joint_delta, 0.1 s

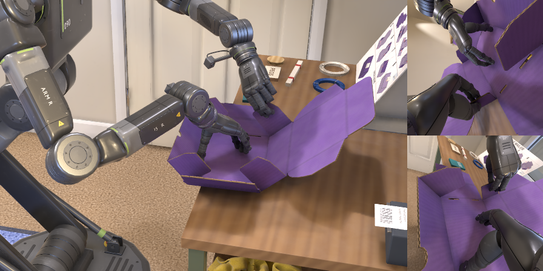R joints 36 24 -53 101 38 -63 7, 461 -15 775, 1 4 -100, 67 74 3, 96, tips 15 -12 122, 21 106 124, 4 106 125, -12 107 122, -28 103 103. L joints 54 44 -66 98 62 -39 -51, 559 122 836, 60 3 -80, -6 100 0, 0, tips 14 -39 124, 23 -52 125, 6 -52 124, -10 -42 56, -22 -42 51. Torso joints 289. Base. Camera 705 -1428 1662, -17 85 -50, 98 21 2

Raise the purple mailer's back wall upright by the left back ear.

R501493490469510491492491t499505501i500500500m499496503r500501499l499502499 L490507491521502480511500t503480492i499508496m499510495r500499500l500500500 T499 B500500500
